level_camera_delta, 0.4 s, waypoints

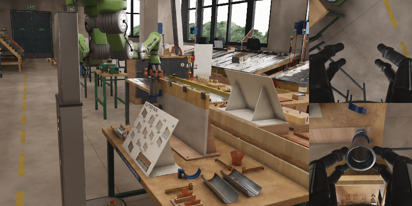R 0 283 1994, 0 100 -1, -38 1 93, 46, tips 19 -31 146, 18 31 146, -18 28 146, -18 -27 146. L -539 302 2171, 0 100 0, -97 0 22, 66, tips 19 41 146, 18 -41 146, -18 -40 147, -18 41 147. Base. Camera 647, 0 22 97, 100 -2 0

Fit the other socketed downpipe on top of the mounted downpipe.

R500539500500500500485t499522493i502466488m503474491r503526491 L500500500500500500499t500500500i500499500m500500500r500500500 B500500500
